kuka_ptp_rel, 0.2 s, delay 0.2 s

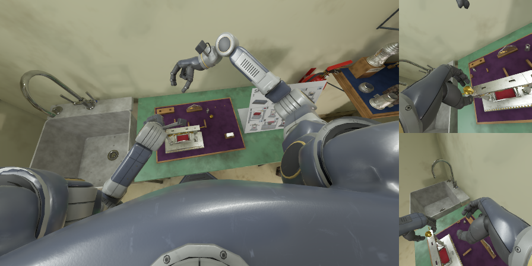R joints 32 59 -68 80 91 -65 8, 502 15 378, -41 49 -77, 77 64 -1, 40, tips 15 19 124, 24 74 125, 6 75 125, -10 40 66, -21 39 60. L joints 83 18 -125 124 -17 -93 57, 367 121 254, 2 -1 -100, -97 -26 -1, 31, tips 15 -23 125, 24 -69 126, 6 -70 126, -10 -40 66, -21 -39 60. Torso joints 807. Base. Head -9 67. Camera 91 -8 823, 38 -6 -92, -15 -99 0

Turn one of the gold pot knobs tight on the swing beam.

R: PTP_REL {A1 -0.13, A2 0.04, A3 0.00, A4 -0.11, A5 -0.02, A6 0.04, A7 0.03}
R: GRIP(40.2)
L: PTP_REL {A1 0.02, A2 -9.11, A3 3.40, A4 -4.08, A5 -9.95, A6 -2.74, A7 3.03}
L: GRIP(31.3)
